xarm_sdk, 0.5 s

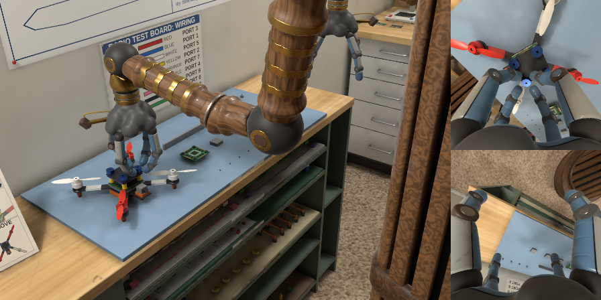R 602 -353 1061, 0 0 -100, 0 100 0, 195, tips 0 -110 179, 109 0 179, 0 109 179, -109 0 179. L 585 347 955, 0 0 -100, 83 55 0, 30, tips 0 25 179, 25 0 179, 0 -25 179, -25 0 179. Base. Camera -449 736 1598, 73 -47 -49, -55 -83 -3
right.set_servo_cartesian([601.9, -353.5, 1060.8, 179.9, -0.1, 180.0])
right.set_gripper_position(850)
right.move_thumb(0.0, -109.6, 178.9)
right.move_index(109.4, 0.0, 179.0)
right.move_middle(0.0, 109.4, 179.0)
right.move_ring(-109.4, 0.0, 179.0)
left.set_servo_cartesian([584.8, 347.4, 955.4, -179.8, -0.1, 123.5])
left.set_gripper_position(133)
left.move_thumb(0.0, 25.1, 178.9)
left.move_index(24.9, 0.0, 178.9)
left.move_middle(0.0, -25.0, 178.9)
left.move_ring(-24.9, 0.0, 178.9)
base.move(0.0, 0.0, 0.0)

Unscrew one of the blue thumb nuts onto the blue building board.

right.set_servo_cartesian([602.0, -353.5, 1060.8, 180.0, -0.1, 180.0])
left.set_servo_cartesian([585.3, 347.5, 951.2, -180.0, 0.0, 123.5])
left.set_gripper_position(109)
left.move_thumb(0.0, 20.6, 178.5)
left.move_index(20.6, -0.2, 178.6)
left.move_middle(0.0, -20.0, 178.9)
left.move_ring(-19.9, 0.0, 178.9)
base.move(-0.1, 0.1, 0.0)
